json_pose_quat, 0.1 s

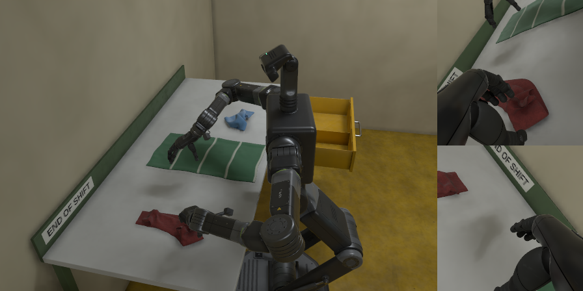R 446 -113 932, 9 3 -100, 95 30 9, 96, tips 15 -12 123, 21 106 124, 4 106 125, -12 106 122, -28 104 102. L 335 267 903, 10 -18 -98, -46 86 -21, 54, tips 15 -12 124, 21 -81 126, 4 -81 125, -12 -82 121, -28 -84 109. Base. Camera 101 1240 1932, 11 -82 -56, -99 -10 -5
{"right": {"position": [0.446, -0.113, 0.932], "rotation": [0.026, 0.590, 0.806, 0.038], "gripper": 0.096, "thumb": [0.015, -0.012, 0.123], "index": [0.021, 0.106, 0.124], "middle": [0.004, 0.106, 0.125], "ring": [-0.012, 0.106, 0.122], "little": [-0.028, 0.104, 0.102]}, "left": {"position": [0.335, 0.267, 0.903], "rotation": [0.026, -0.241, 0.965, -0.102], "gripper": 0.054, "thumb": [0.015, -0.012, 0.124], "index": [0.021, -0.081, 0.126], "middle": [0.004, -0.081, 0.125], "ring": [-0.012, -0.082, 0.121], "little": [-0.028, -0.084, 0.109]}, "base": [0.000, 0.000, 0.000]}

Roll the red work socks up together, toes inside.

{"right": {"position": [0.446, -0.113, 0.931], "rotation": [0.026, 0.591, 0.806, 0.038], "index": [0.021, 0.106, 0.125], "middle": [0.004, 0.107, 0.125]}, "left": {"position": [0.342, 0.252, 0.874], "rotation": [0.026, -0.236, 0.966, -0.102]}}
